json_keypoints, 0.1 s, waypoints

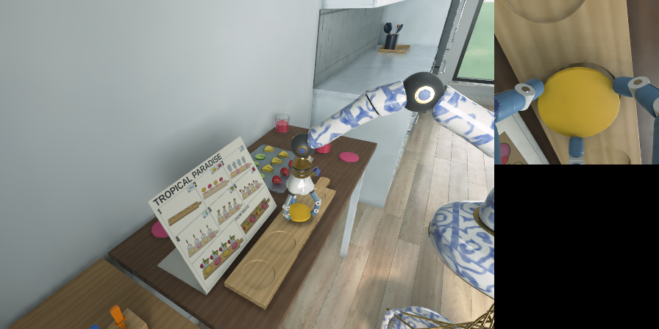R 614 125 45, 0 0 -100, -70 72 0, 83, tips 0 -47 147, 44 25 147, -45 25 147. Base. Camera 340 840 691, 48 -71 -52, -84 -54 -4
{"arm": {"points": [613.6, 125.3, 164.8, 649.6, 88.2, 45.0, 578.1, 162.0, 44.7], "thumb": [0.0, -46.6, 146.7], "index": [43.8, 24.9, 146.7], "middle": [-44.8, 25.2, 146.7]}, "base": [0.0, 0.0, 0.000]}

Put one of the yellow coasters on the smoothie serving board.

{"arm": {"points": [610.8, 126.3, 154.4, 641.6, 94.5, 34.5, 580.4, 158.1, 34.4], "thumb": [0.0, -39.4, 145.8], "index": [35.7, 19.3, 145.8], "middle": [-36.0, 19.8, 145.7]}, "base": [0.0, 0.3, 0.000]}
